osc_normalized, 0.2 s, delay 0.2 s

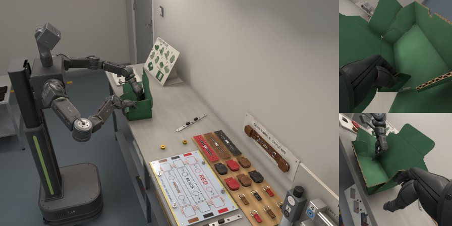R 481 -148 931, 21 18 -96, 79 54 28, 61, tips 12 3 105, 17 75 106, 3 77 105, -10 77 103, -23 78 91. L 591 101 870, 20 7 -98, -33 94 0, 0, tips 13 -35 104, 14 -44 105, 5 -38 53, -9 -36 47, -18 -35 43. Base. Camera 275 -1713 1947, 24 80 -55, 96 -29 1

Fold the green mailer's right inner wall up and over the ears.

[0.000, 0.000, 0.000, 0.000, 0.000, 0.000, -0.54, 0.000, 0.000, 0.000, 0.000, 0.000, 0.000, 0.000, 0.000, 0.000, 0.000, 0.000, 0.000, 0.000, 0.000, 0.000, 0.000, 0.000, 0.000, 0.000, 0.000, 0.000, 1.00, -0.007, 0.002, 0.007, 0.000, 0.002, -0.007, 0.000, 0.000, 0.000, 0.000, 0.000, 0.000, 0.000, 0.000, 0.000, 0.000, 0.000, 0.000]
